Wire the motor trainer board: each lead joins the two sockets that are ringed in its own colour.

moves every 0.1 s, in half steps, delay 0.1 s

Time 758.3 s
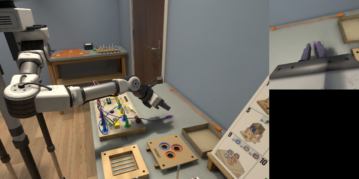C525 R536607422573562529536500407023e415563360

R500530502
R500518498500500500500
R500508500
hold
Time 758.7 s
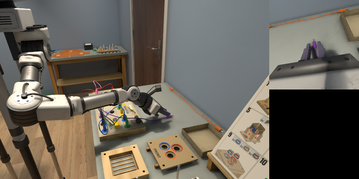C525 R536612422574561529536500407023e415566361

hold
hold
R502500502
R504504504
R506508504
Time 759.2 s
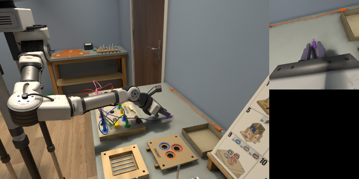C525 R536613422574561529536500407023e415566361

R506510504
R506508504
R506510504
R506510504
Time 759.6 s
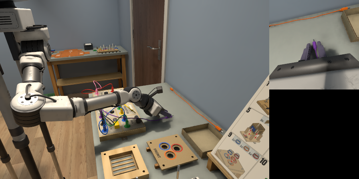C525 R538615423574561529536500407023e417568362

R506512504
R504510504
R504510502
R502512500
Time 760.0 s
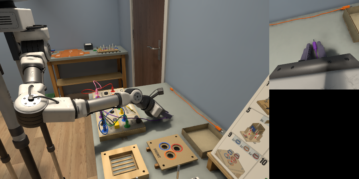C525 R539617424574561529536500407023e418569363

R500512498
R500512498
R500514498
R500500500
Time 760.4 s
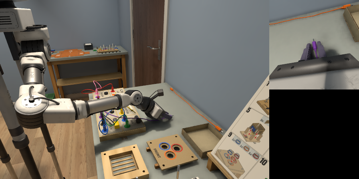C525 R539618423574560529536500407023e417570364

hold
hold
hold
hold
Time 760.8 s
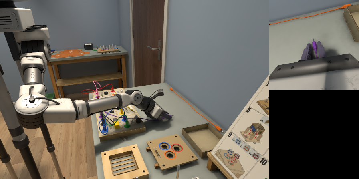C525 R539618424574561529536500407023e418570363

hold
R500500498500500500477
hold
hold
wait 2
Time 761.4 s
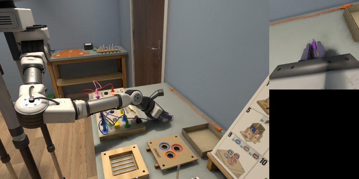C525 R539618423574561529536500407016e417570363

hold
R500490500
R496468502
R490442504498500506500
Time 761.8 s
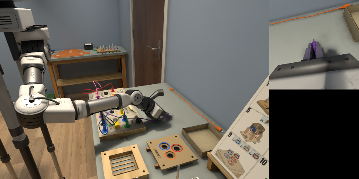C525 R539616423574561529536500407012e417569363

R480426509493498516500
R471420513489496527500
R459422520487496533500e536382492
R445426527486496535500e530388499
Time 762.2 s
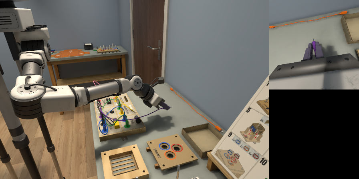C525 R534601426565571526538500407012e422550360

R433430531484496535500e526400505
R424436536486494535500
R416446540486494535500
R412452544487496533500
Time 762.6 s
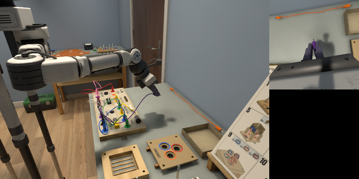C525 R520588432545587520541500409012e427531362

R408458544487496531500
R406464544487496529500
R404470546485496529500
R402478549485496529500
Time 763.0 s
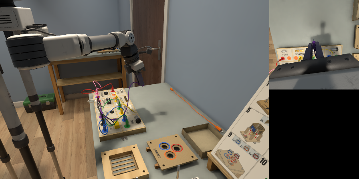C525 R500579442525596512543500410012e430519365

R400484551487496529500
R398490549487496529500
R398496549487496529500
R398502551485496531500
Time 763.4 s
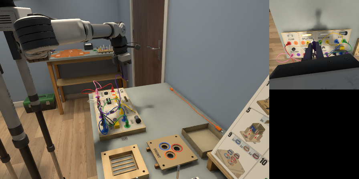C525 R479576452505600502546500411012e436511372

R400512551483496531500
R402522549483496533500
R408530546483496533500
R418538542481496533500
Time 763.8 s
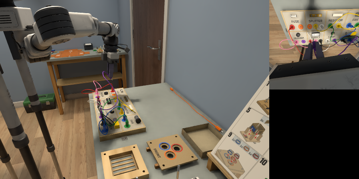C525 R459579462483598490548500413012e448509383

R430548535481496533500
R441558527482496535500
R455564520481496533500
R469566515483496527500
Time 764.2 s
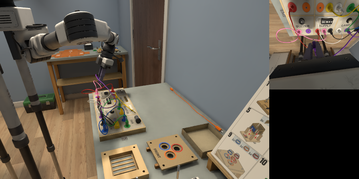C525 R445590469461589477551500414012e461516397

R480566511489496519500
R490558506494498508500
R496542502
R498526500500500500500
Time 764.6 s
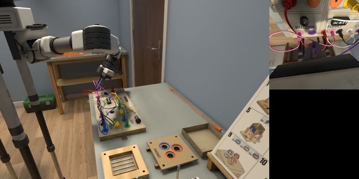C525 R441603471451582470553500415012e467525404

R500514500
hold
R502502500
hold
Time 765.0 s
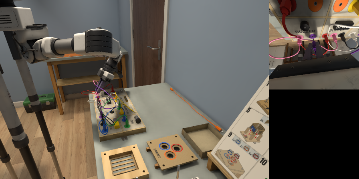C525 R442605471451582470553500415012e467526404

hold
R500484502
R502470502
R506466502
R512474503
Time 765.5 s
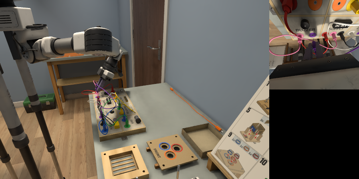C525 R442601471451582470553500415012e467523404

R518490507
R518506507
R512524505
R504534504
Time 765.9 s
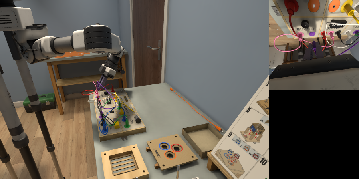C525 R445600472451582470553500415012e467524405

R494530500
R488518497
R484508493
R484504493
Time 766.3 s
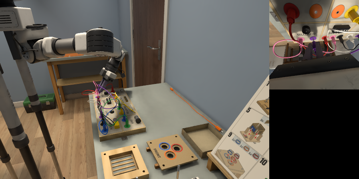C525 R444606472451582470553500415012e468526406

R488502495
R492500496
hold
hold
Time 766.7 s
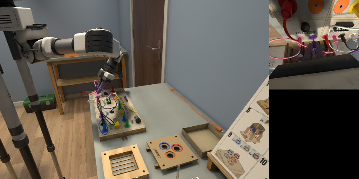C525 R441606471451582470553500415012e467526405

R500500500
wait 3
R498502500
R498506500
R498510500
R500512500
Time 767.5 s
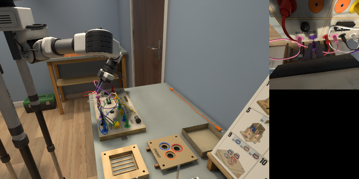C525 R441607471451582470553500415012e468526405

R500512500
R500512500
R500512500
R500514500
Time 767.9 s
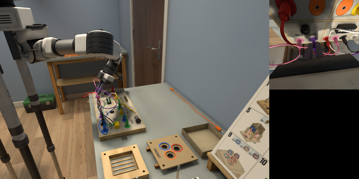C525 R441609471451582470553500415012e468528405

R498518500
R498518500
R498520500
R498524500
